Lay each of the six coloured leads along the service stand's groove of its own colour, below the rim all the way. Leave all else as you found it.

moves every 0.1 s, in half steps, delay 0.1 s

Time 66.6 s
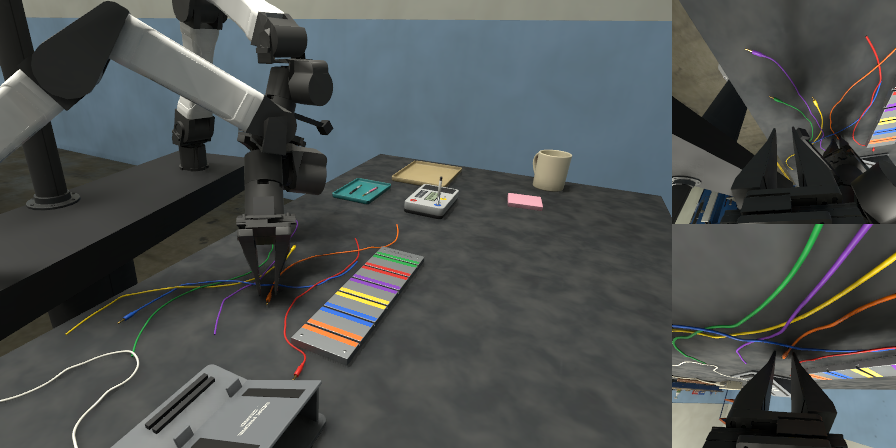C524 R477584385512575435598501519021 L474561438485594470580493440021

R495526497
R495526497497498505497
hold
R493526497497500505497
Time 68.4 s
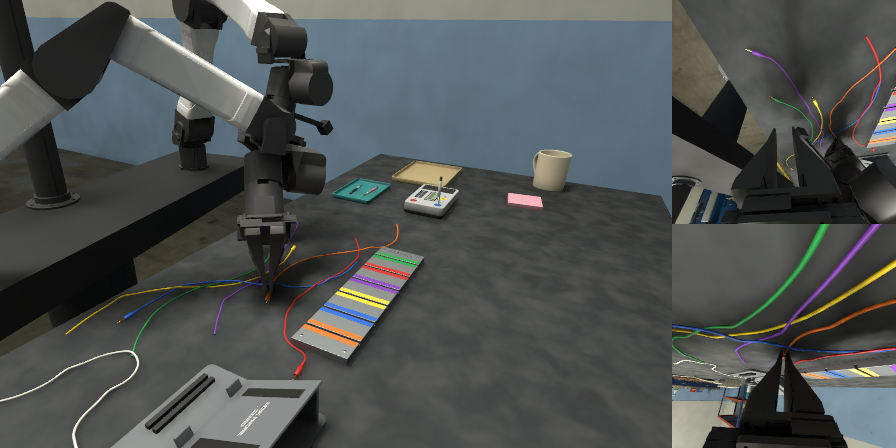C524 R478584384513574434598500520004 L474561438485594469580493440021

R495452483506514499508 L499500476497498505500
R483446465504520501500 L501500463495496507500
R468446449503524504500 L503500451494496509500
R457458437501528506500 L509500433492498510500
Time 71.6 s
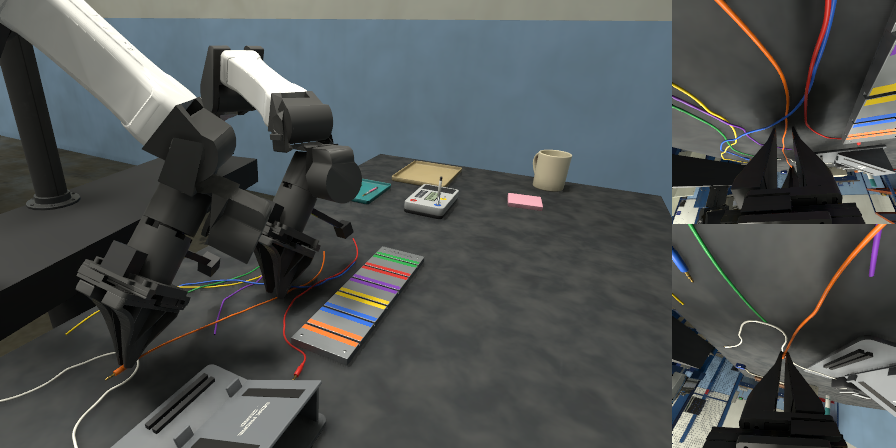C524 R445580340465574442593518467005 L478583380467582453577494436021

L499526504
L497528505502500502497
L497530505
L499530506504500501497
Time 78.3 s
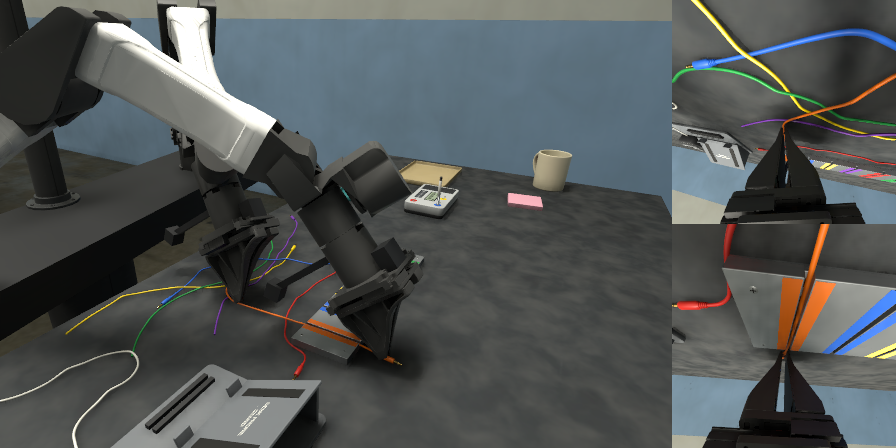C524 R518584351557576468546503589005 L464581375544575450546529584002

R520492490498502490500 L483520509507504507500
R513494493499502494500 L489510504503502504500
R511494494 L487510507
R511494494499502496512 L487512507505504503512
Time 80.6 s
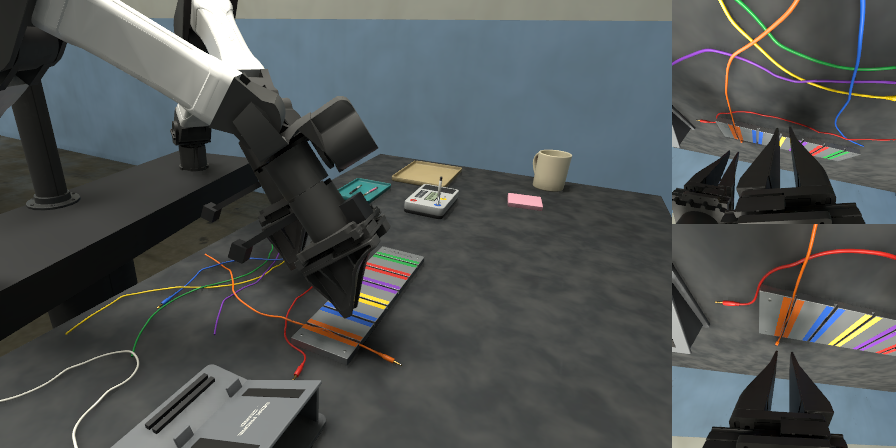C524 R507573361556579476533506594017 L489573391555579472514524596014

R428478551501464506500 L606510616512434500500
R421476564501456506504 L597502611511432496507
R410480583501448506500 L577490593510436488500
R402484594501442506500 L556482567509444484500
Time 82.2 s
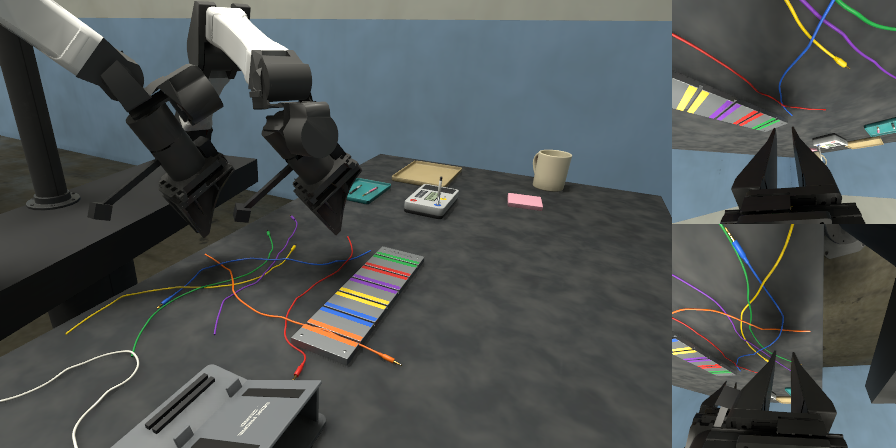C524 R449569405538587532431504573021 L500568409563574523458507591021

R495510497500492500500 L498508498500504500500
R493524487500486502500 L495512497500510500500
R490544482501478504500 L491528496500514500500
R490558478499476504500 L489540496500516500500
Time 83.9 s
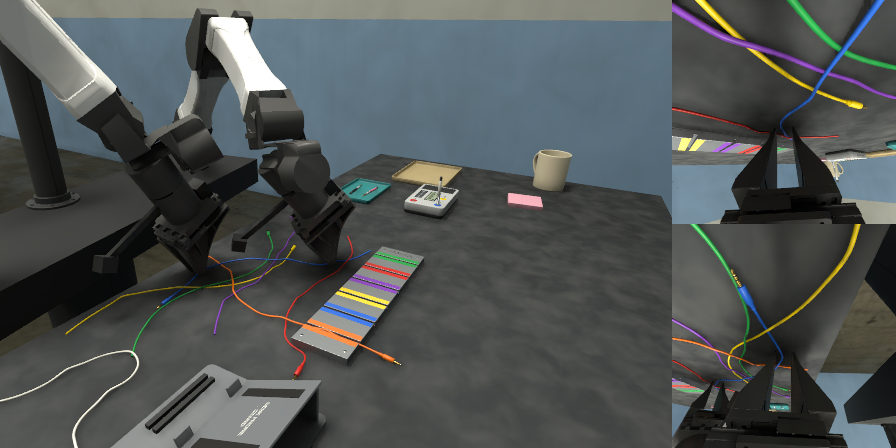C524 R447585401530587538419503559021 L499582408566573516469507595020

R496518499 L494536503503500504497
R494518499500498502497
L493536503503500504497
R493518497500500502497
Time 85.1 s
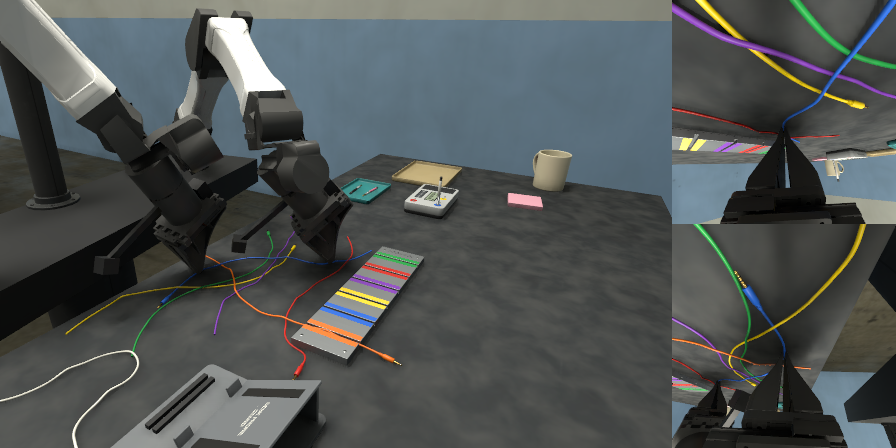C524 R448585401531587538419503559002 L499582408566573516469507595001

hold
hold
hold
hold
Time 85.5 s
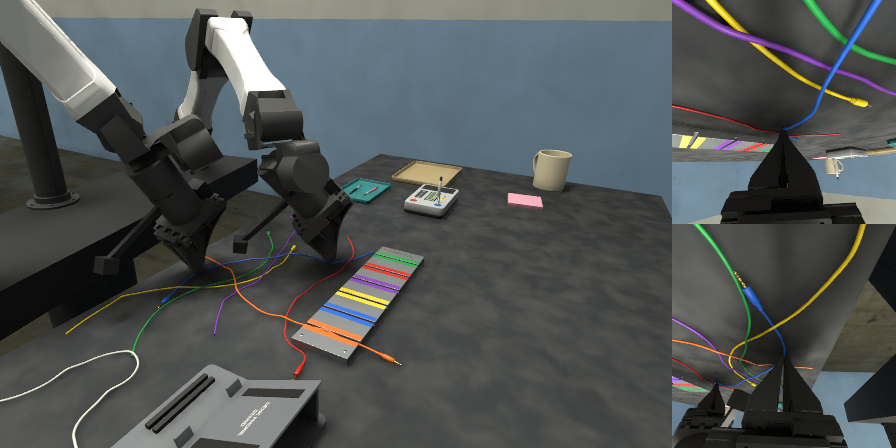C524 R448585401531587538419503559002 L500582408567572516469507595000

hold
hold
hold
hold
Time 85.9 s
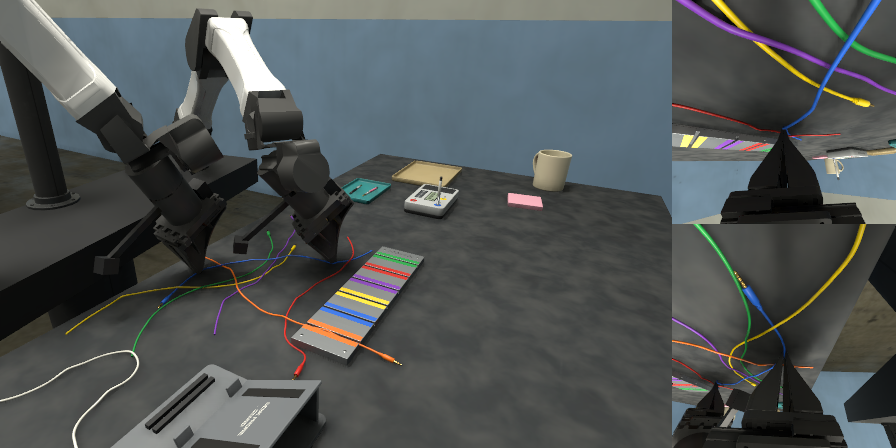C524 R448585401531587539419503559002 L500582408568572516469508595000

hold
hold
hold
hold
hold
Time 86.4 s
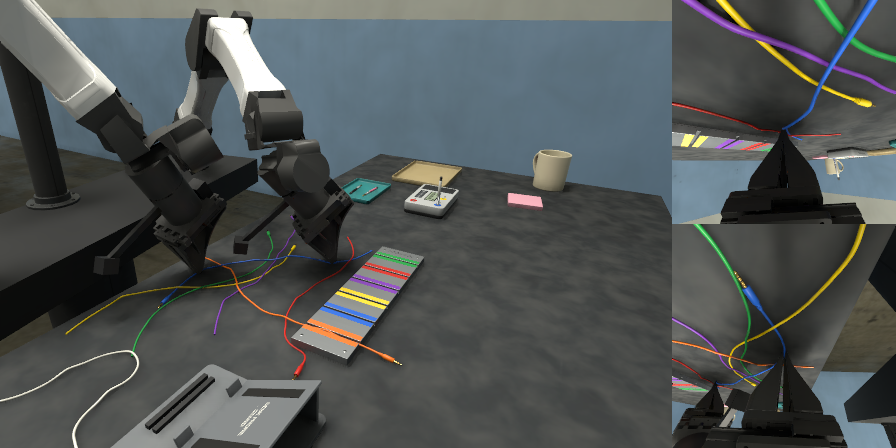C524 R448585401531587539419503559002 L500582407568572516469508595000

hold
hold
hold
hold
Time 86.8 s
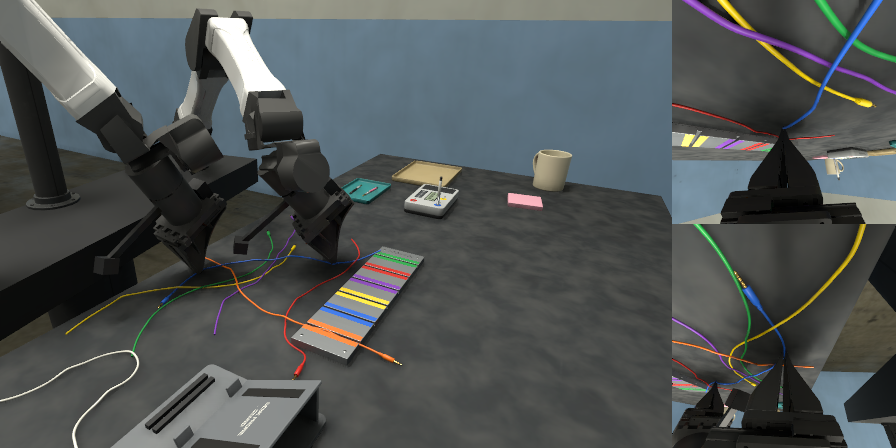C524 R448585401531587539419503559002 L500582407568572516469508595000

hold
hold
hold
hold
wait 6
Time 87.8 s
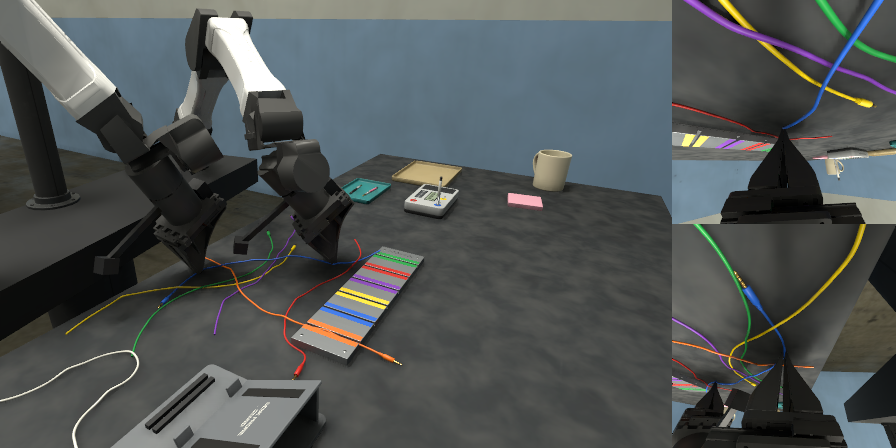C524 R448585401531587539419503559002 L500582407568572516469509595000

hold
hold
hold
hold
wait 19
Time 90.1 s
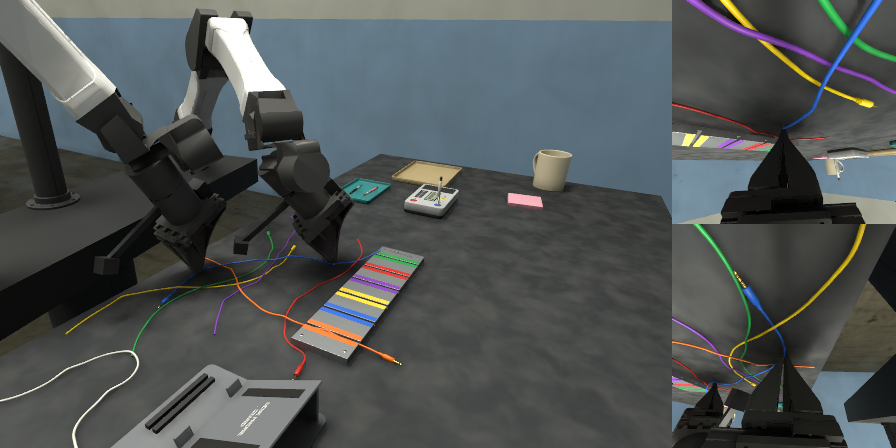C524 R448585401531587539419503559002 L500582407568572515469509595000

hold
hold
hold
hold
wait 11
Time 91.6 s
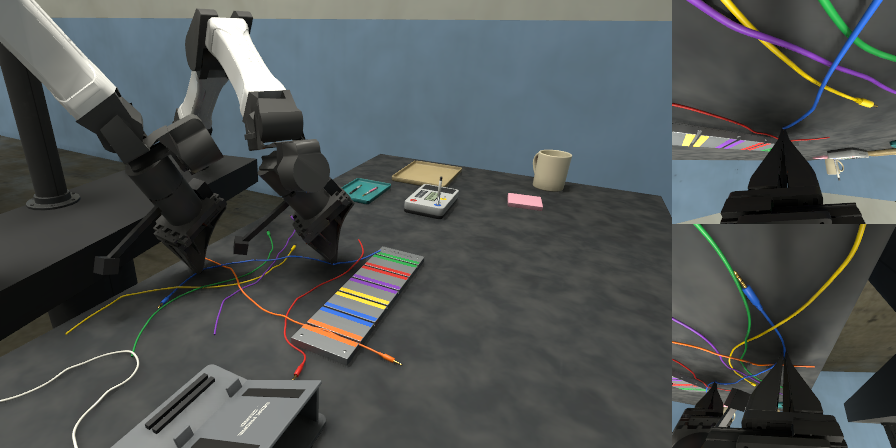C524 R448585401531587539419503559002 L500582407568572515469509595000

hold
hold
hold
hold
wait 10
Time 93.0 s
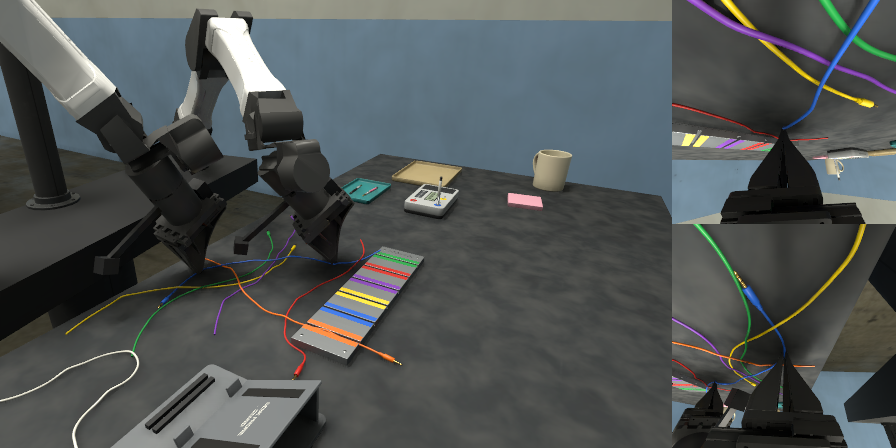C524 R448585401531587539419503559002 L500582407568572516469509595000

hold
hold
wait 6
L486528511505500507513
L490516510505500505500
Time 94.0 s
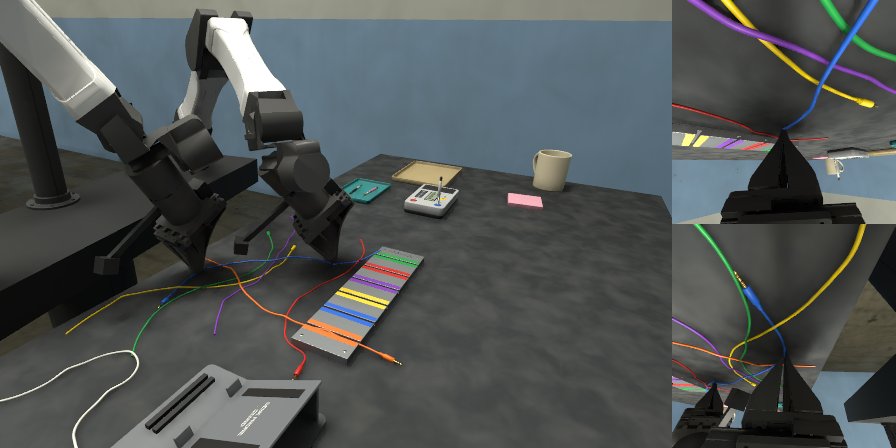C524 R448585401531587539419503558002 L500582407568572516469509595000

L498494509503500504500
L503472504498500500500
L517458513496496501500
L533450524494490499500
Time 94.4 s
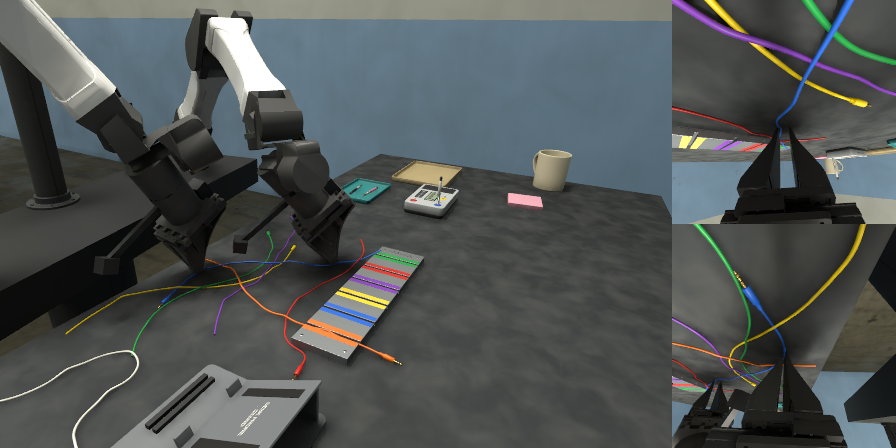C524 R448585401531587539419503558002 L500581409567572517469507595013

L542450528494488499500
L534454516494492499508
L502462489494500499500
L473468469496508501500
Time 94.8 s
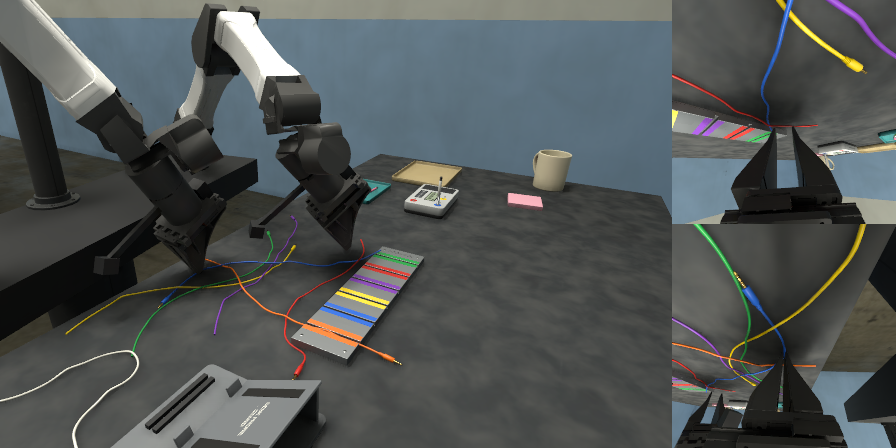C524 R448585401531587539419503558002 L505576414566573520463507593021

L464476462496510501500
L471480465496510501500
L483482477
hold
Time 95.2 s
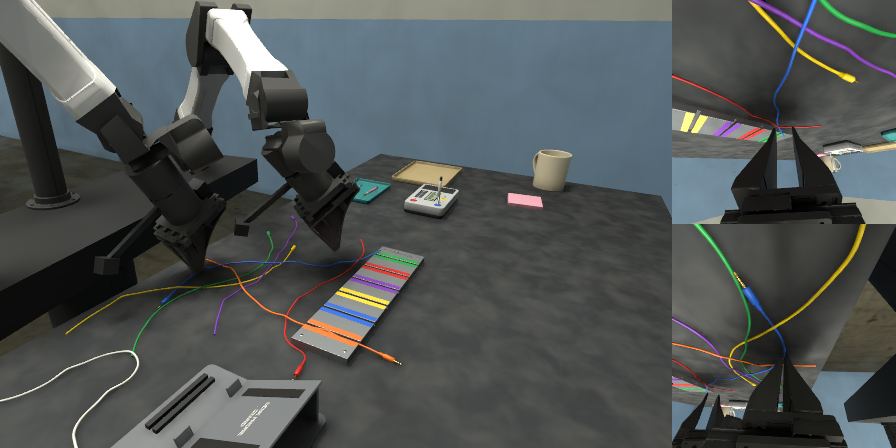C524 R448585401531587539419503558002 L500575409566574517468507594021

hold
hold
L504492497498504498500
L508504500500510498500
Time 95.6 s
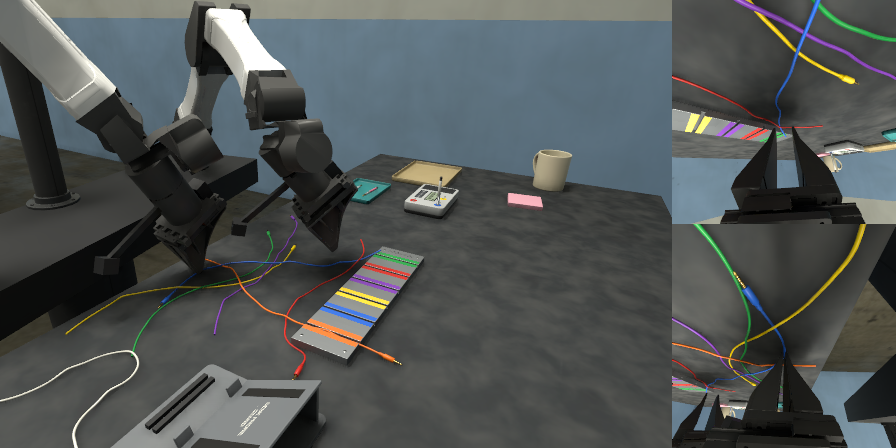C524 R448585401531587539419503558002 L499575408566574516469507595021

L506524501502512502500
L507538505503512504500
L507538505
L503538506502502502500
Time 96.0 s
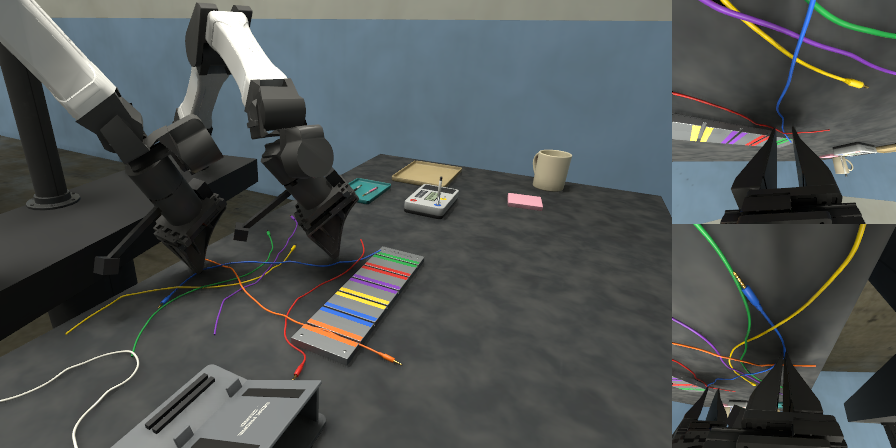C524 R448585401531587539419503558002 L501579408567573512476506597021

L497534507
L497534507
L497530507
L499526506
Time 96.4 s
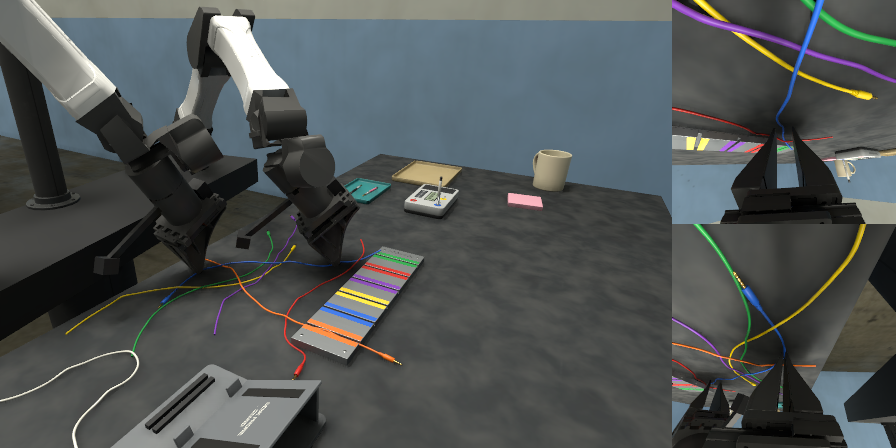C524 R448585401531587539419503558002 L501582408567573512476506597021

L497530507
L497536505
L497544505
L497550507503500504497
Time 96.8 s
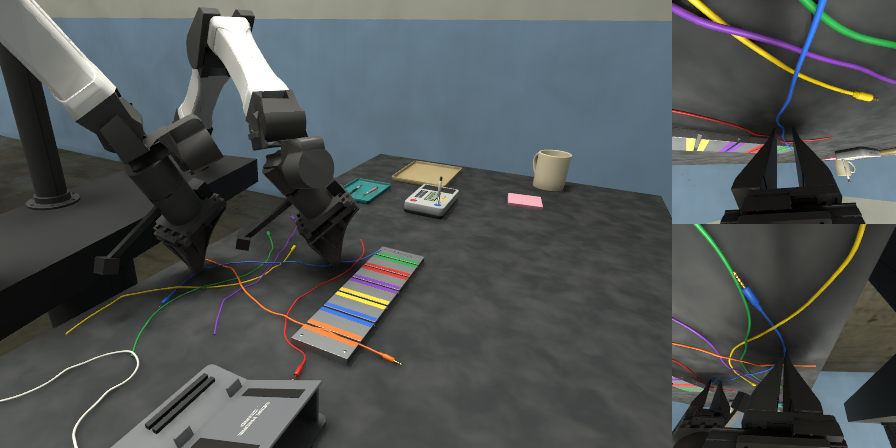C524 R448585401531587539419503558002 L501582408567573512476506597021

L497552507
L497552505501500504500
L495552507501500506497
hold
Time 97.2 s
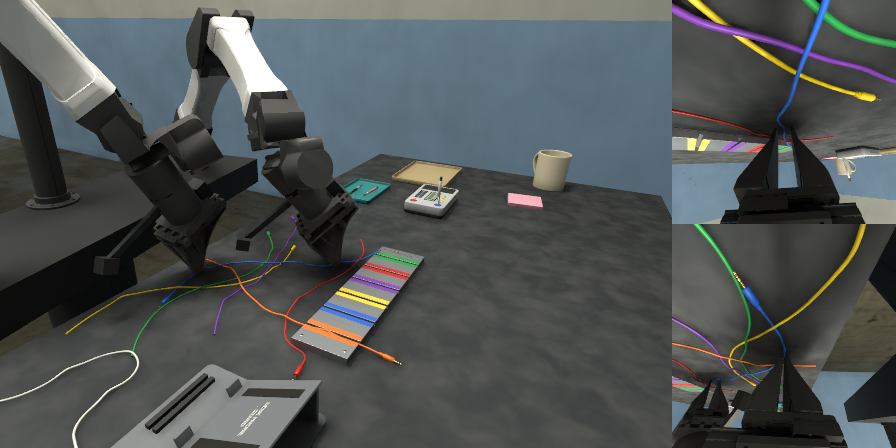C524 R448585401531587539419503558002 L501582407568572512477506597015

L496552509501500506497
hold
L494554509501500506497
hold
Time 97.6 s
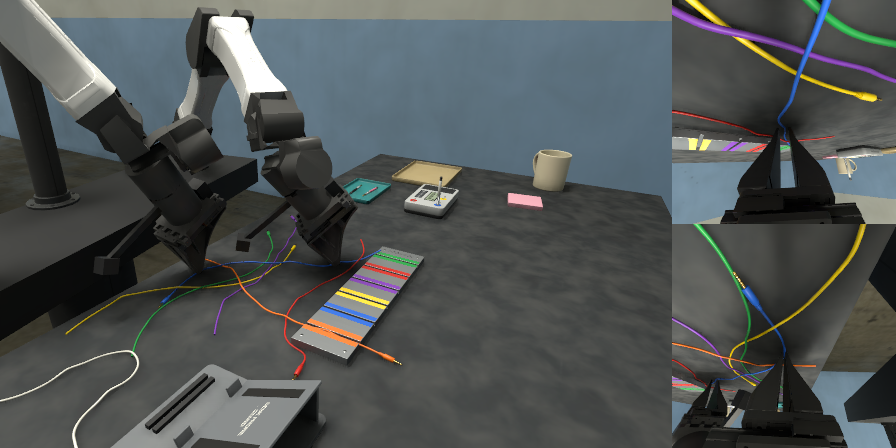C524 R448585401531587539419503558002 L501582407569572511477506597009

L494554509502498508497
hold
L496552509502498510497
hold
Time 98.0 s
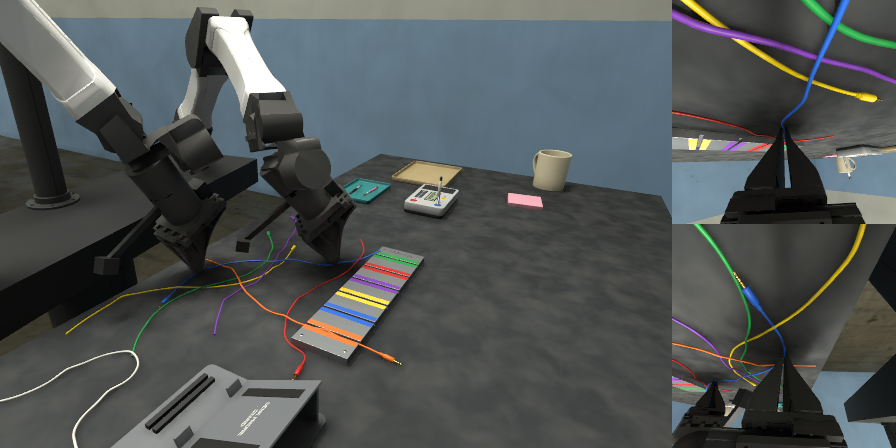C524 R448585401531587539419503558002 L501582407569571512477506597003

L494552509
hold
hold
hold
L496536509501498506513
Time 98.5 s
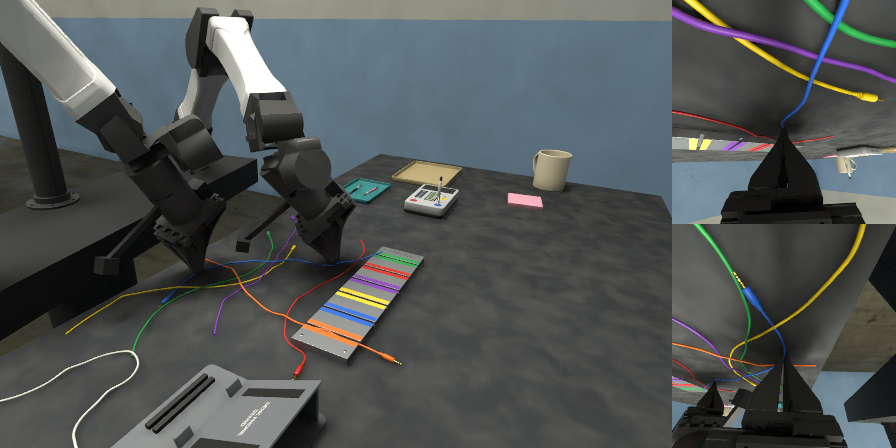C524 R448585401531587539419503558002 L501582407569571512477506597000

L500520508501498504500
L501498506500498502500
L507476505496496503500
L520470519495488507500
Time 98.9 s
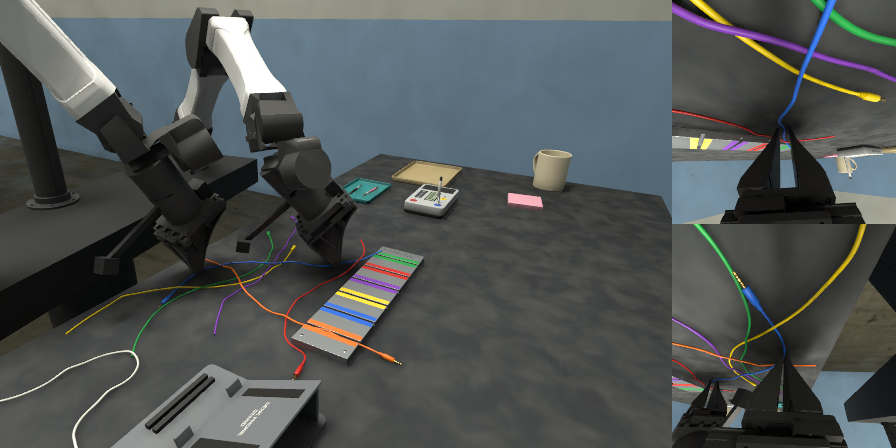C524 R448585401531587539419503558002 L502582407570571511477507597013

L534468528492480510500
L535472524487474517500
L518486511487470525508
L479500486488476531500
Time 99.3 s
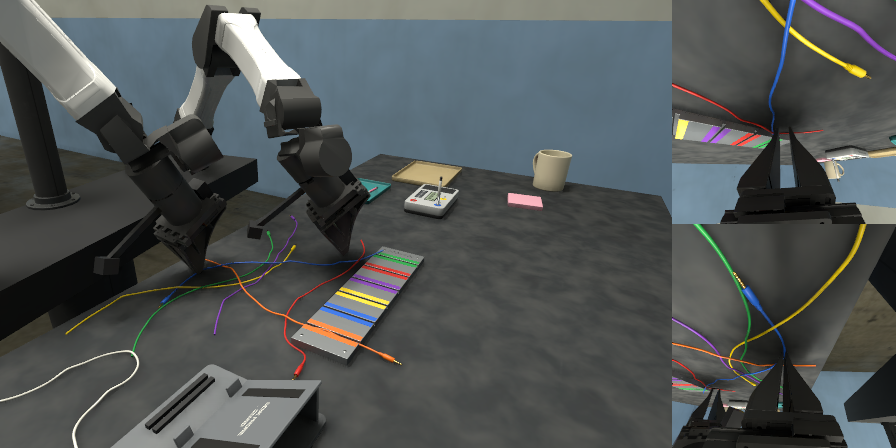C524 R448585401531587539419503558002 L505579412564575516468507595013

L447508468492484532500
L443510468497492525500
L459508477499496516500
L477506488
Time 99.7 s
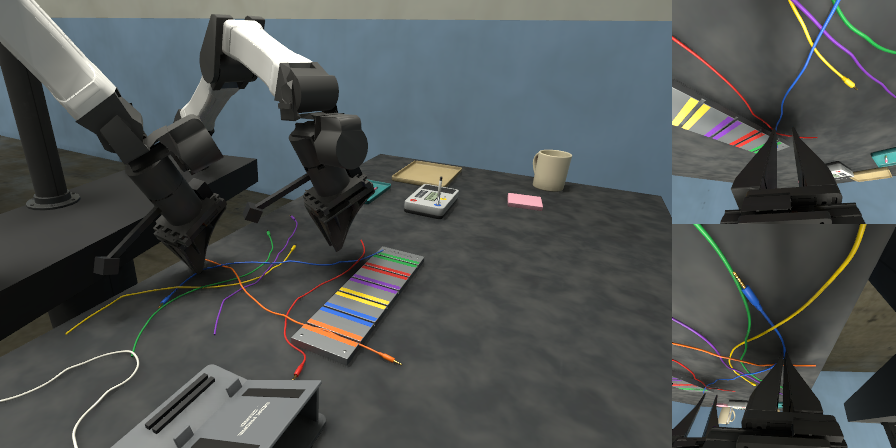C524 R448585401531587539419503558002 L500576407546587516454508588021

hold
hold
hold
L496512499500502502500
L496520501500504502500
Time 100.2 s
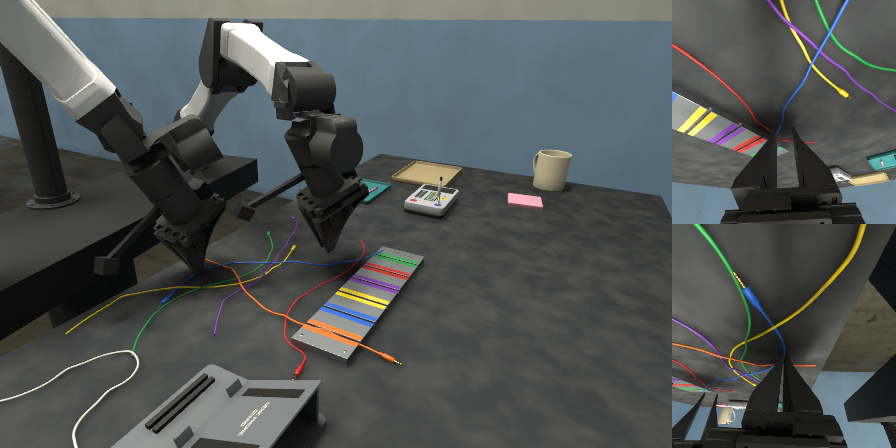C524 R448585401531587539419503558002 L498576406543589516453507588021

L493536503
L491544504503504504500
L494536501
L500526498
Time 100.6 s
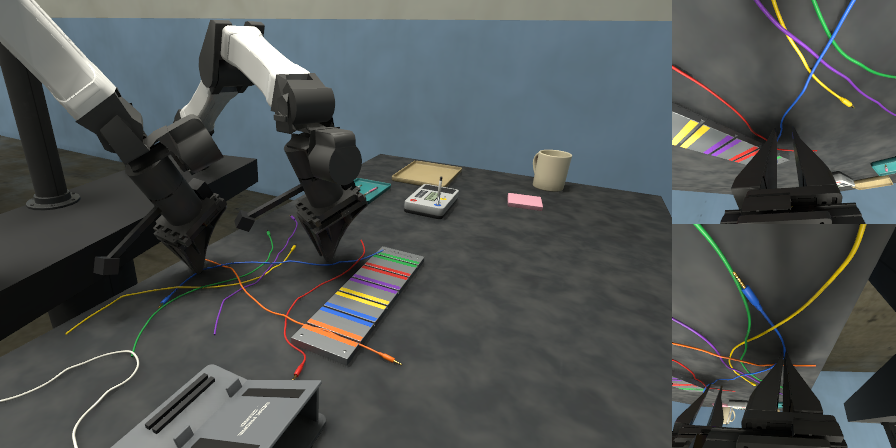C524 R448585401531587539419503558002 L497581407543589517455505589021

L498524500
L494524501
L495522505
L495524505
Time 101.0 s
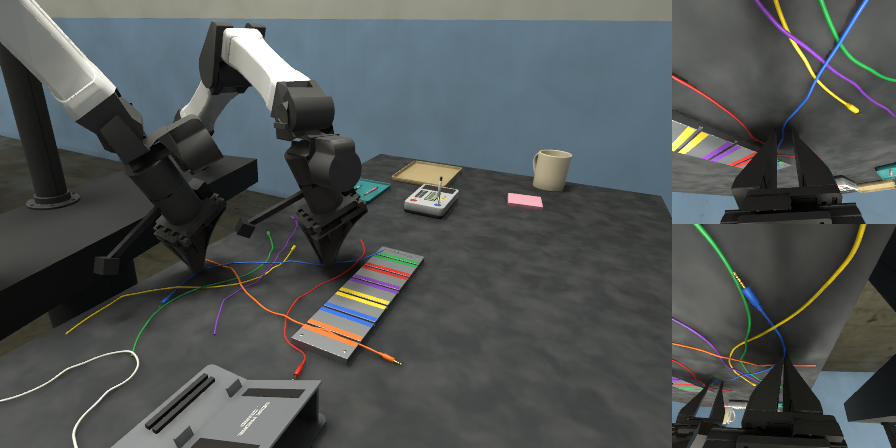C524 R448585401531587539419503558002 L497583406543589516455507589021

L494528503
L493532503
L493538503
L495542505503500504497
L495544505
hold
